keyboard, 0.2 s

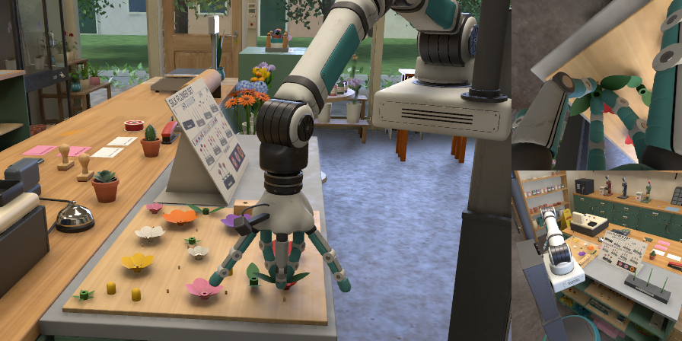R 45 424 822, 0 100 0, 6 0 100, 11, tips 0 -14 146, 104 -33 137, 8 11 146, -8 11 146, -99 -32 140. Base. Camera 484, 0 29 96, 100 -1 0

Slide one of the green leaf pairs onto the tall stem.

> d1 r14 w43 q2 x11
